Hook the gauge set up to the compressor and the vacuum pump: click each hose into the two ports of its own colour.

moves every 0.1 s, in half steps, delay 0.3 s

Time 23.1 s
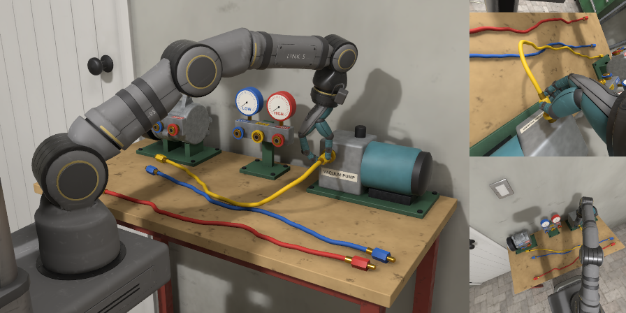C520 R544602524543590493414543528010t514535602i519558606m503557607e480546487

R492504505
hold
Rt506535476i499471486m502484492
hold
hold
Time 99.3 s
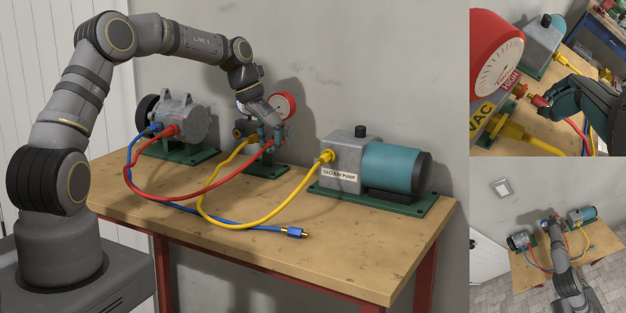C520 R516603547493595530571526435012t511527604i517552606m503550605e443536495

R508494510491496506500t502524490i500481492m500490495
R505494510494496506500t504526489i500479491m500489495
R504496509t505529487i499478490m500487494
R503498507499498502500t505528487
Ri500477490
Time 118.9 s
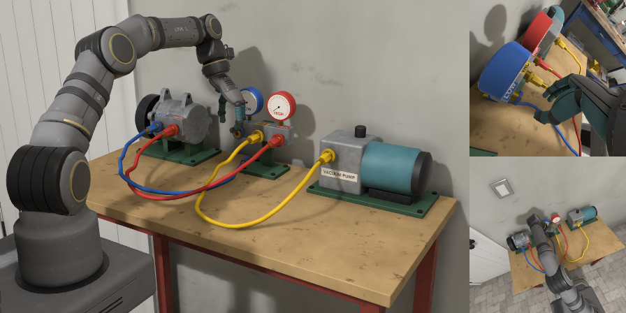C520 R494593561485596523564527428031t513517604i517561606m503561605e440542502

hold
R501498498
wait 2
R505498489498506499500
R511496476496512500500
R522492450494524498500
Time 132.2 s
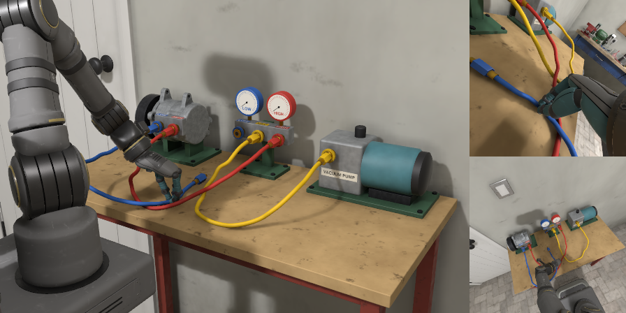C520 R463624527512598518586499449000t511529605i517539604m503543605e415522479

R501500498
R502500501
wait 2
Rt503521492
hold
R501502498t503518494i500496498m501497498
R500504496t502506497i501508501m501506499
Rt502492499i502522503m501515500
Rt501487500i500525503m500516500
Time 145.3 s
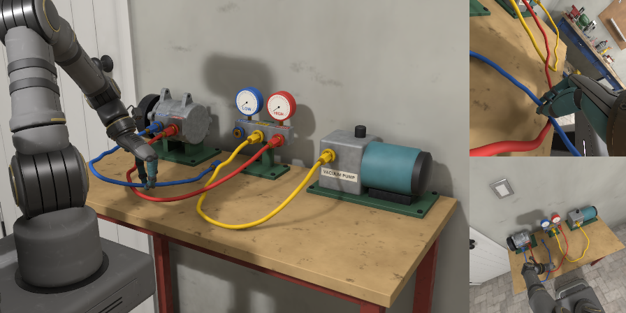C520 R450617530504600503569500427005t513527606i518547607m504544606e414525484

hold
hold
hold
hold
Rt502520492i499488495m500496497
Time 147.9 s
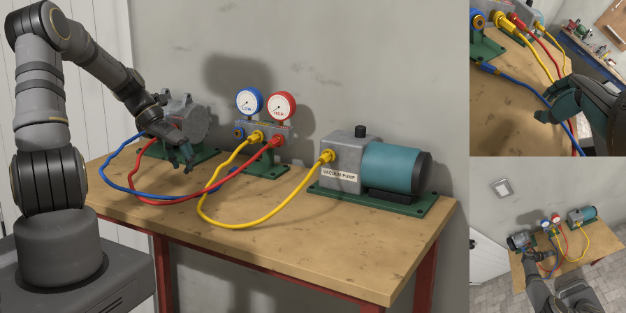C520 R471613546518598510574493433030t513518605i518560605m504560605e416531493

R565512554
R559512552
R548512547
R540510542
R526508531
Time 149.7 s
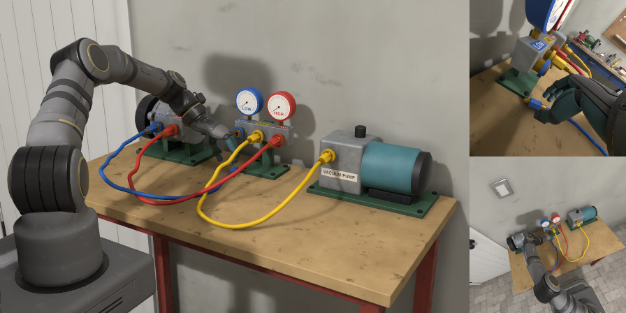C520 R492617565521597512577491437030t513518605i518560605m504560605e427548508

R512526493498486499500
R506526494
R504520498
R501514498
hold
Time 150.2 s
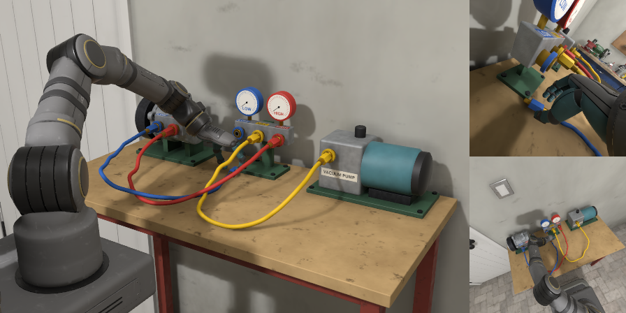C520 R495622563521597513585488448030t513518605i518560605m504560605e426547507

hold
hold
R501502498t500505500i500494500m500496500
R503504499
Ri500494500m500495500
Rt500505500i500494500m500495500
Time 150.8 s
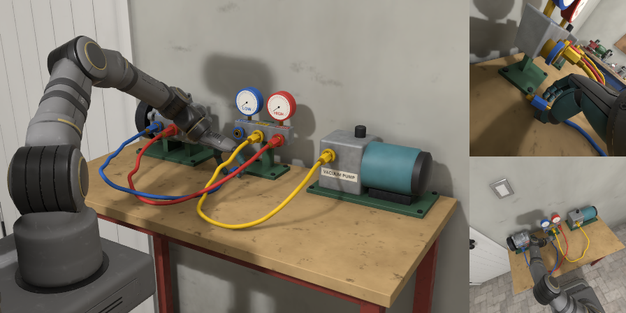C520 R495624563521597513585489449029t513519604i518560605m504560605e426547507

Rt500505500i500494500m500495500
Rt500499500i500494500m500495500
Ri500499499m500495500
Rt500499499m500495500
Rm500495500
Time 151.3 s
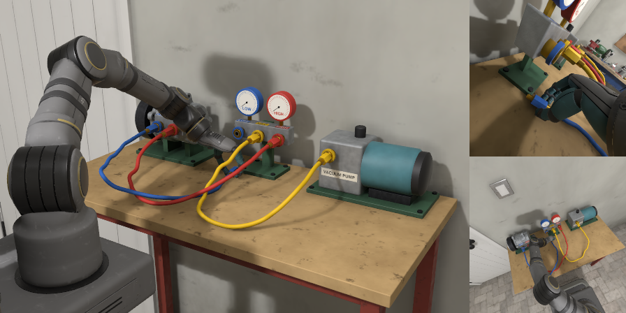C520 R495624563521597513585489449018t513522605i518553606m504554605e426548507

Rt500510498i500492498m500498499
Rt502526491i499482493m500494496
Rt505540480i498473487m500489493
Rt505541477i498472484m501487492
hold
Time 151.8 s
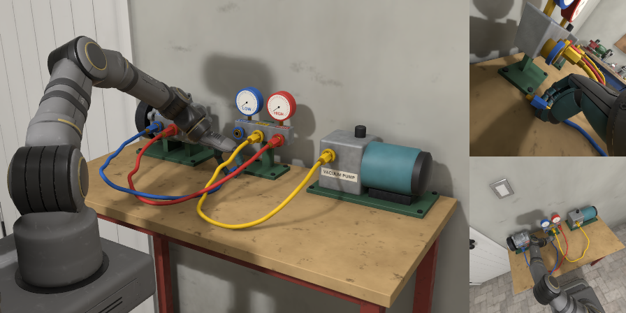C520 R496625563521597513585489449016t513521604i518551605m504549606e426548507

R501500498t505537480i498472485m501488493
R501496498t504534483i498474487m498488494
R499488497502500501500t504532484i498475488m498489494
R494472491505502508500t503526489i498479491m500491496
R488452485509504513500t503521492i499482492m501493496
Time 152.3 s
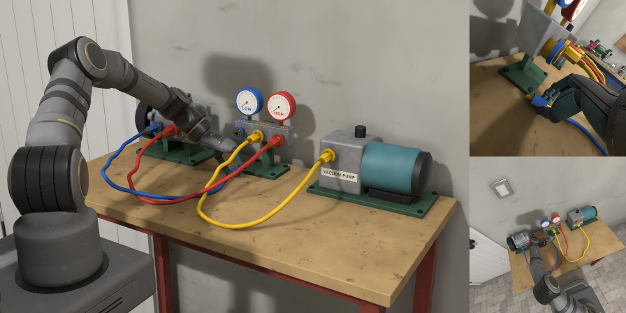C520 R496625563521597513585488449011t513526604i518550605m505549605e426548507

R484432480511508519500t503520493m501493497
R484418480514510523500t503522492m500492496
R491414487512510522500t504525490i498481491m501491495
R499420497509508515500t505528488i498479490
R505442503505506510500t505529488m501490495
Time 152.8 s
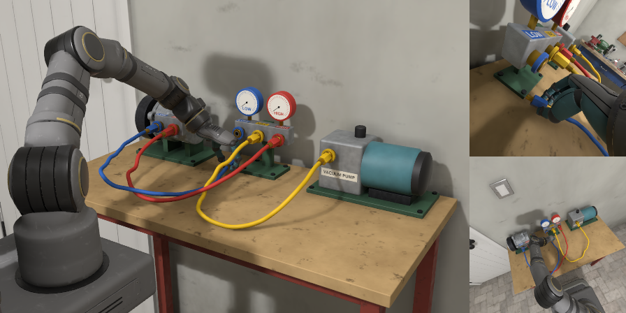C520 R493616560514597518584498446012t512525604i518550606m503549605e427538501

R506462506
R504482505
Rt505528488
hold
hold
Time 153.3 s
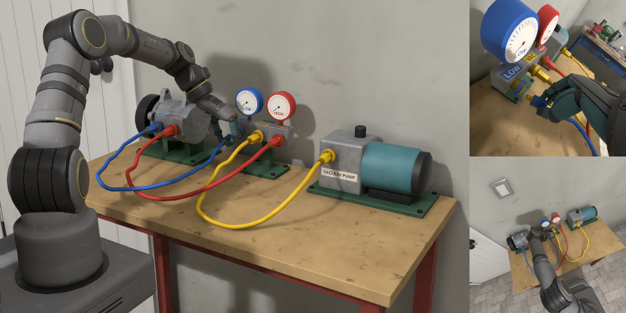C520 R492603560505597523581509442011t512525604i520549606m504549605e429534497

R499500497 B501500500
R497500493 B503500500
R494498487 B507500500
R490498482 B510500500
R486500477t506528488 B512500500
R483500475 B513500500
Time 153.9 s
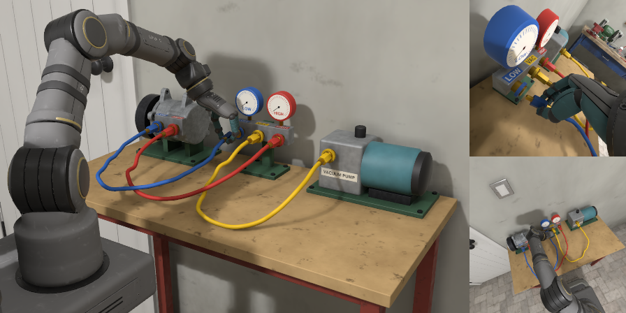C520 R492602561505597523581509442011t512525604i520549606m504549605e430534497

R483498475 B513500500
R486498477 B512500500
R487500480 B510500500
R491500485 B507500500
R495500490 B504500500
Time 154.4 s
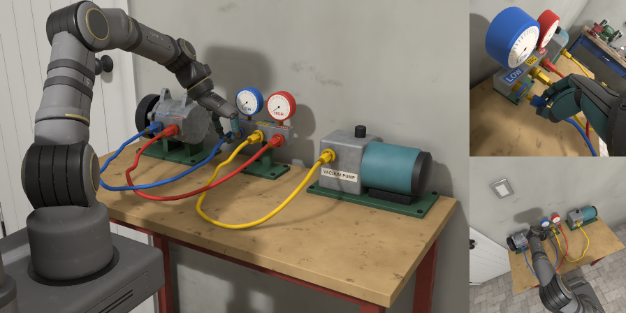C520 R493602561505597523581509442011t513525604i520549606m504549605e431530498

hold
R499498497
hold
hold
R503500499
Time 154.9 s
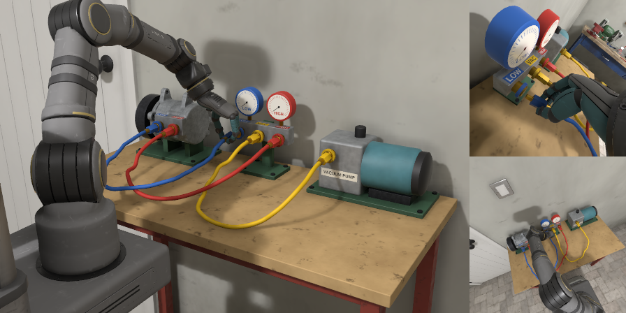C520 R493602561505597523581509442011t513525604i520549606m504549605e431528498

R506500499500502500500
R507502500t506528488
R509502501499504502500
R511502502i497478489
R510502506
R509500508499506502500
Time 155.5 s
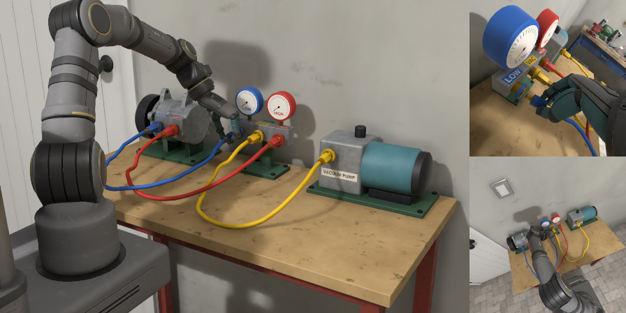C520 R493602561506597523580509441011t514525604i520549606m504548605e432529499

R507500512499508502500
R504498512497514501500
R503498514497516501500
R505498515499514502500
R505498515499510502500
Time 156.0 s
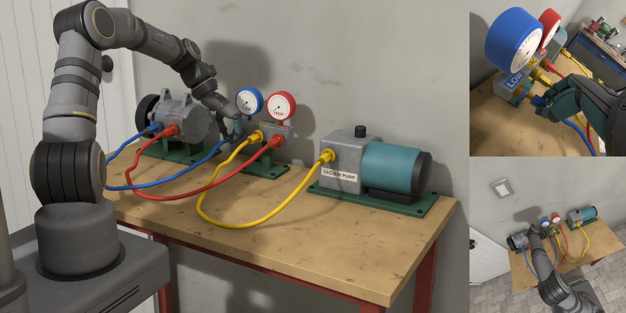C520 R495603562505598521578509438011t514525604i517550605m504548605e433531501

hold
Rt503529487i499479490m500492495
hold
hold
hold
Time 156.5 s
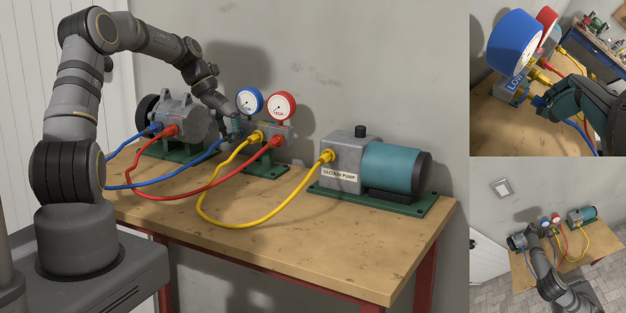C520 R494602562506598518572509431011t513525604i517550606m504548605e434534505

Rt506527488m501489495
hold
R504498509
R502498508
R500500504
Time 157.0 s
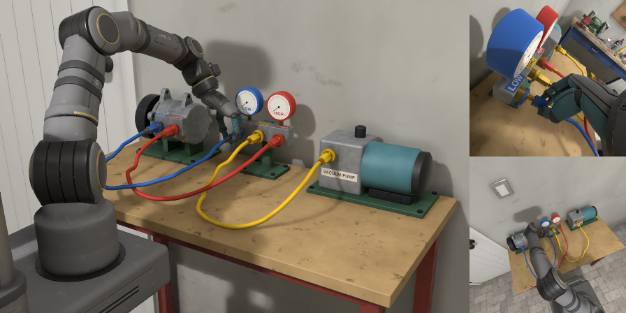C520 R495602562506598518571508431011t511526603i519550606m503550605e434534505

R497500498
R493500493
R491500485
R491498485
R493498488t507527488
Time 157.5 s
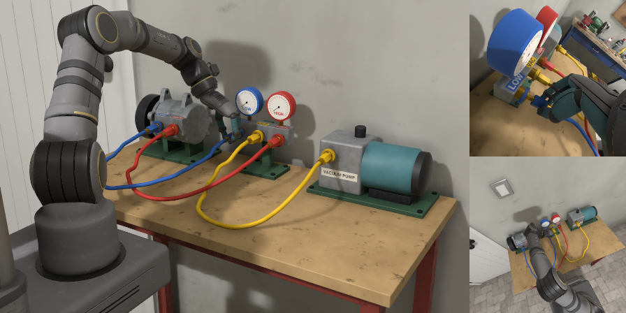C520 R494602563506598519572509431011t512526604i520550606m503549605e433533504

R497498493
hold
hold
R501500498
hold
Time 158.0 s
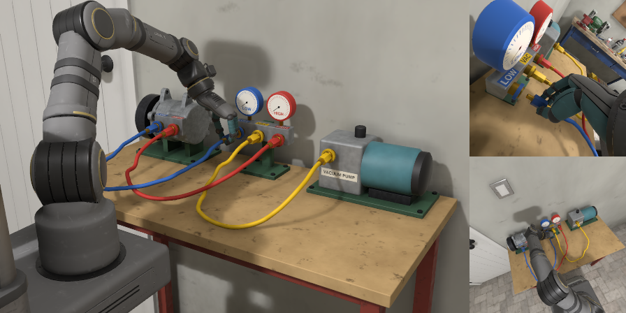C520 R492602560506598519572509431011t513526604i520550606m503549605e432531502

hold
R502498501
hold
R504498505i497478489
R505498508
R505498510
R507498512
R507498512
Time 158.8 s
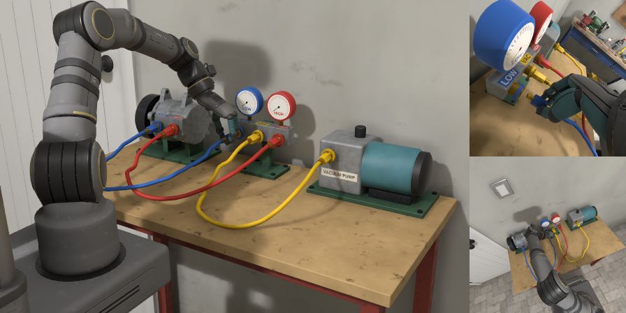C520 R493602561506598519572509431011t513526604i518550606m503549605e432531502

R508498510500498500500
R509500508502496501500
R509500508503492499500
R509500508
R509500508503494499500
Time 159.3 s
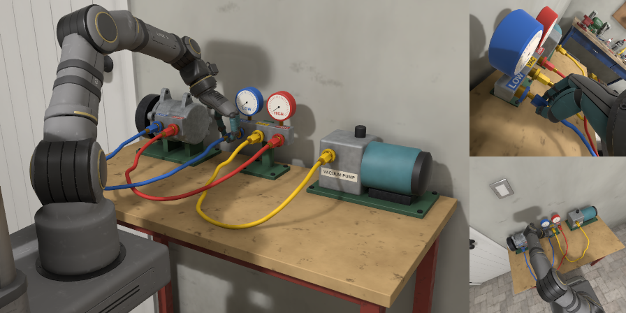C520 R494602563506598519572509432011t514526604i517550606m503548605e433533504

hold
Rt504527488i500478490
R508500510501498498500
hold
hold
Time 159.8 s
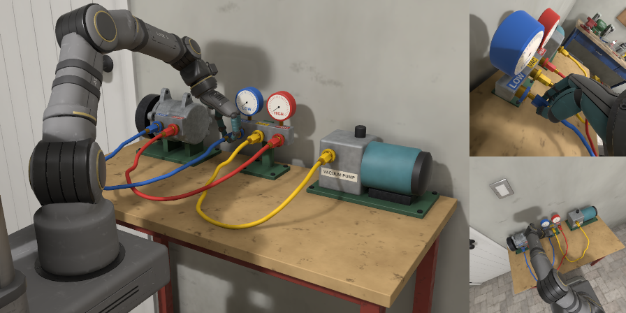C520 R494602563505598520575509434011t513526604i516550606m502548605e433533503

R505500508
R504500505t504528488m502492496
R500500500
R496498495
R494498491
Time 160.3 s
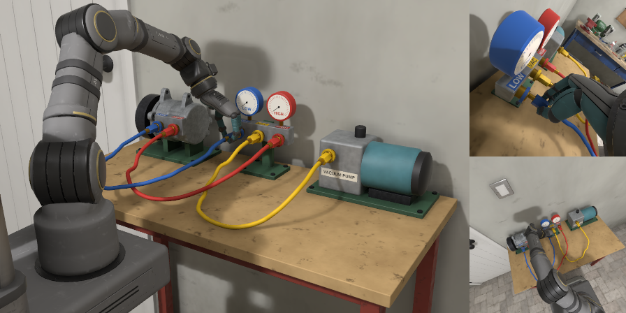C520 R494602563506598520575509435011t512526604i517551606m503549605e433532503

R493500486
R493498486t504527488i499479490m500490495
R495498490
Rt504525489i499480491m500491495
R499500497t503519493i500484494m500493497
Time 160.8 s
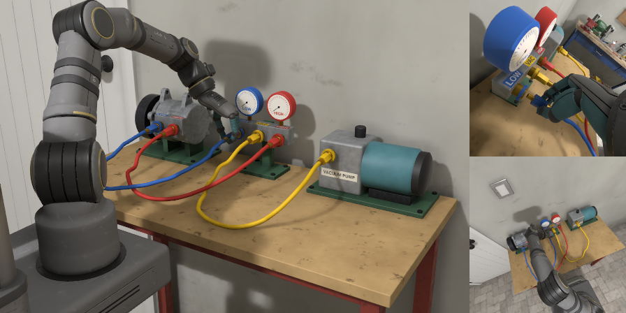C520 R493602561506598521576509435011t512526604i518551606m504549605e432530501

hold
hold
hold
R502500501
R503500502
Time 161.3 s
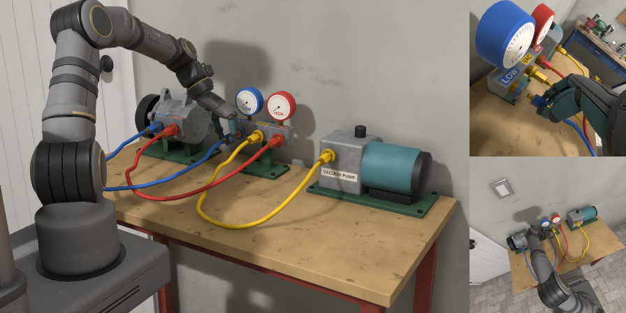C520 R492602560506598521576509435012t513526604i517551606m503549605e432530500

R505500503
R507502507
R508502510
R510502511
R510500511
R510498511499500502500
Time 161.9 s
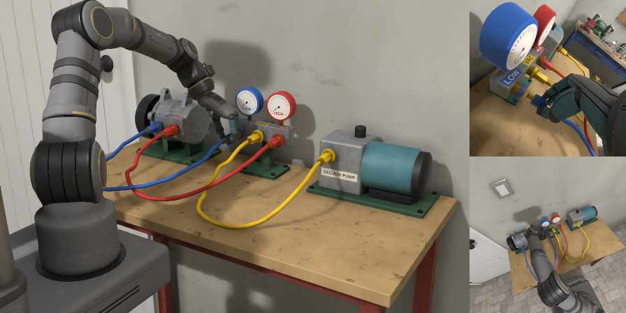C520 R493602561506598521576509435012t513526604i517551606m503549605e432530501

R508496510498498503500
R507496512498496503500t504522491i500482492m501492495
R506496509t504521493i500483493m501492496
R506496506499498502500t504522491i499482492
Rt504525490i496481492m501490495
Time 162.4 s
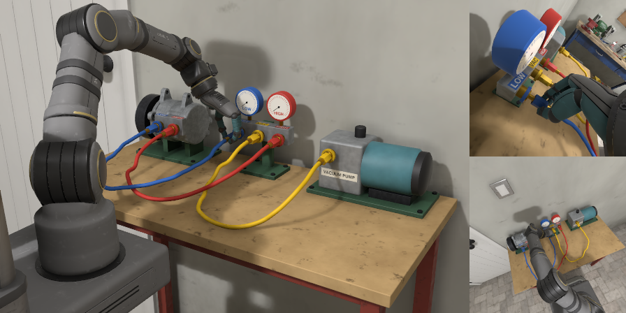C520 R495602563505598519576509436012t512526604i518551606m503550605e433533504

Rt505528487i496479490
Rt505528488m500489494
hold
hold
R502498508t507536480i497473485m501486492
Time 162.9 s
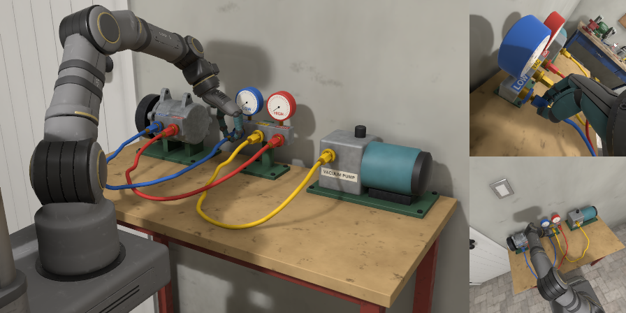C520 R495602564504598519576509436011t512526604i517551606m504550605e434533504

R503496514t508538478i497471484
R503496518t508538477
R503496521
R504496524
R504496527t509537478i498470482
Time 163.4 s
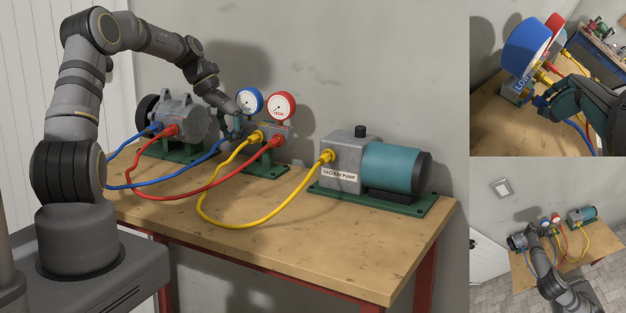C520 R495602565504598518576509436010t511527604i518550606m500549604e434534505

R505496529t507536478i498469483m505486493
R506496532
hold
hold
R500496514
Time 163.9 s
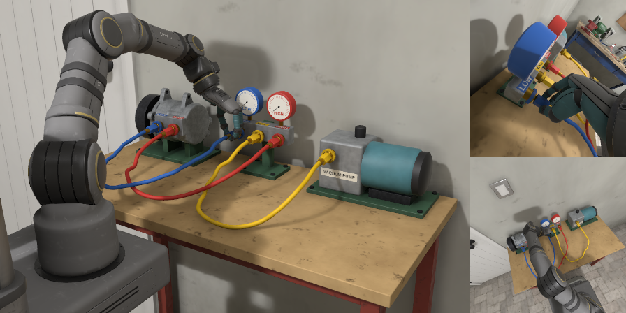C520 R495601566504598517575509435010t511530602i518553607m502552606e435536507

R500498504
R501500498
R500500493
R501502491
R501502491
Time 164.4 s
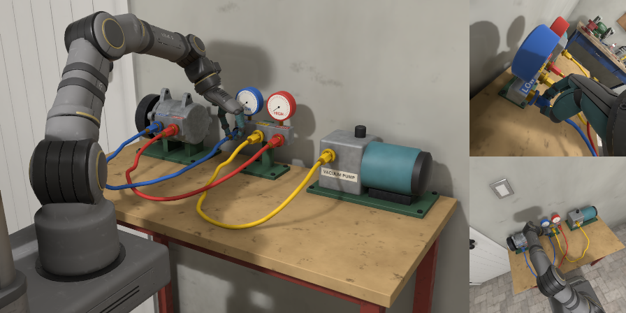C520 R496602567504598518576509435011t509530602i518553607m508555607e435536507

hold
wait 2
R501498498
Ri497470484
hold
hold
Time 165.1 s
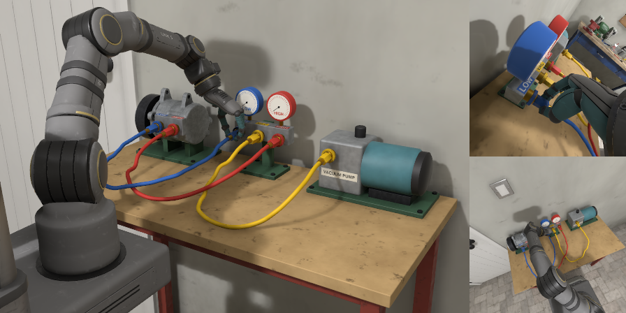C520 R496602566504598519576509436011t510529602i519551606m509553606e435534505

R501498498
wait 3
Rt505527487i498478490m496486494
Rt501508498i499493498m498496499
Rt500499500i500501500m501500500
Rt501499500i501501500m502501500
Rt501499500i500502500m501502500
Rt500499499i500502499m501502499
Rt501495500i500508499m500505499
Rt502487501i500511499m499509499
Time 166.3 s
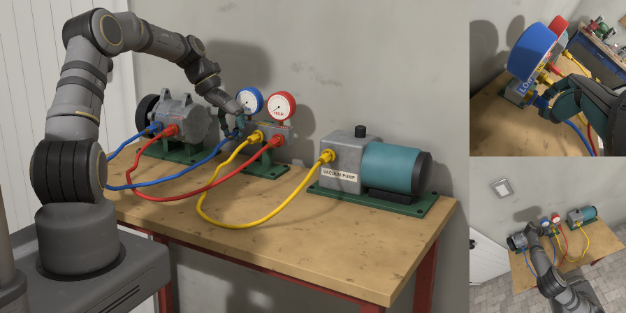C520 R496602566504598519576509436016t509526603i519553607m509555607e435535505

Rm497508499
Rt502492501i499507500
Ri499503500m496501500
Ri499501500m497500500
hold
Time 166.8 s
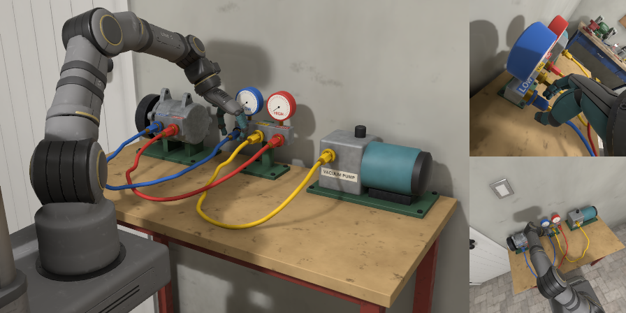C520 R496602566504598519576509436036t511515604i519564605m507564606e435535505

R500498496
R498492492
R496478488
R490460482
R484442473
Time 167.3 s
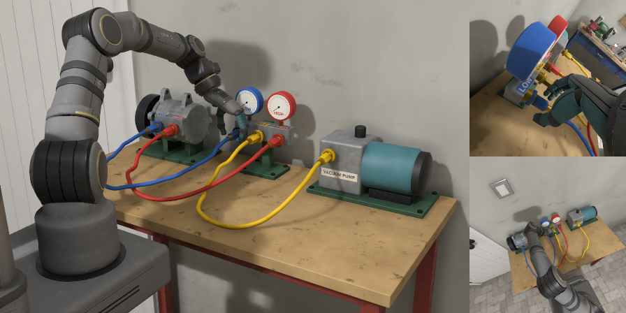C520 R496602566504598519576509436039t512513604i518565605m504565606e435534505

R476428463
R467418451
R462416445
R463420443
R467430448
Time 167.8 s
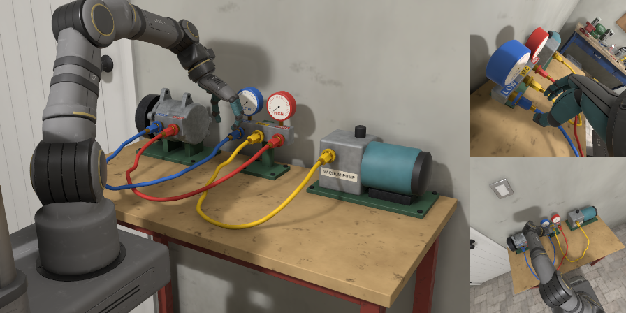C520 R491589559504598519577509436039t512513604i518565605m504565606e432527496

R475448461
R485466476
R493482488
hold
hold
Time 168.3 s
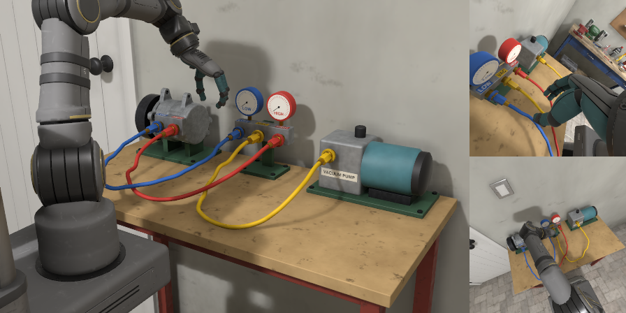C520 R485575549504598519577509436039t512513604i518565605m504565606e431520483

hold
hold
hold
hold
hold
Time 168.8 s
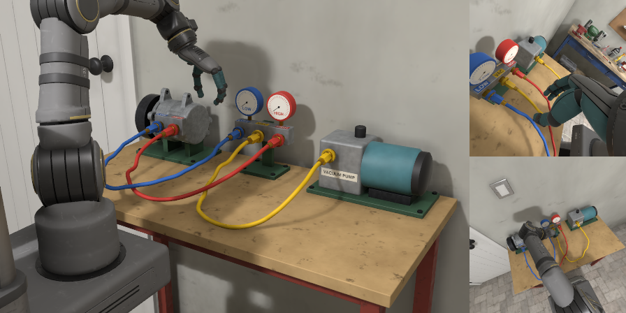C520 R484574548504598519576509436039t512513604i518565605m504565606e431519482

hold
hold
hold
hold
hold
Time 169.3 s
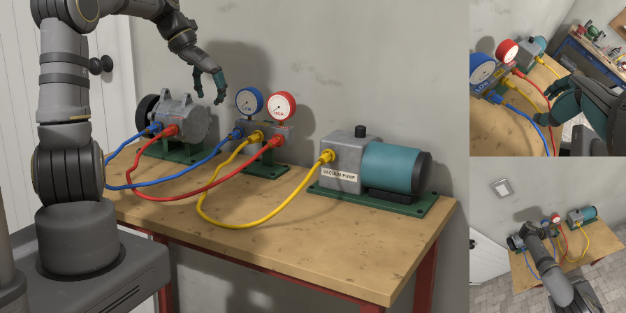C520 R484574548504598519576509436039t512513604i518565605m504565606e431519482

done
